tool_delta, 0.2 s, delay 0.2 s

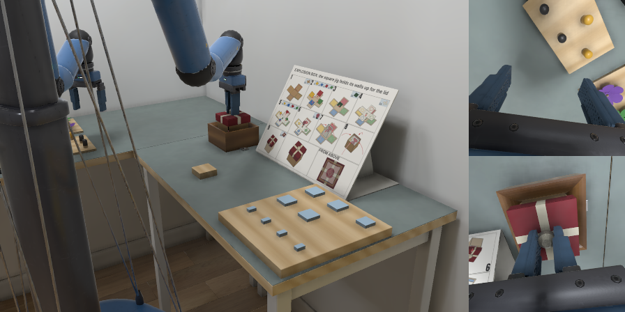R -18 416 1447, 0 100 0, -50 0 87, 21. L -516 405 1507, 0 100 0, -96 0 28, 94. Base. Camera 533, -1 37 93, 100 3 0

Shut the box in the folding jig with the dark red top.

R500500521500500500496 L500500500 B500500500
